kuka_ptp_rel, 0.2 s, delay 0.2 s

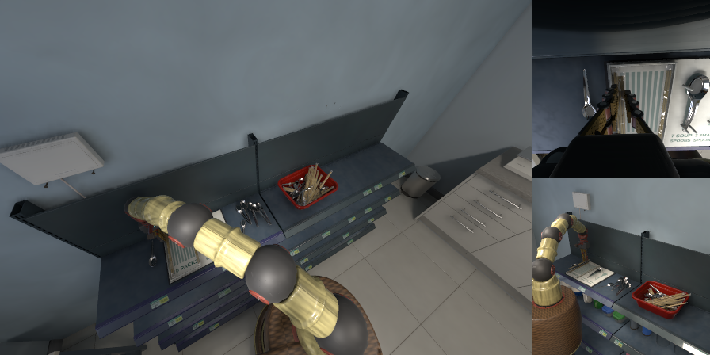R joints -51 56 19 48 1 57 34, 529 612 65, -1 0 -100, 28 -96 -1, 12. Torso joints 447. Base. Camera 56 186 956, 65 -14 -75, -20 -98 1

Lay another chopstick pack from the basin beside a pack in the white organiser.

PTP_REL {A1 1.54, A2 -2.39, A3 2.19, A4 2.51, A5 5.31, A6 -4.59, A7 -5.04}
GRIP(0.0)
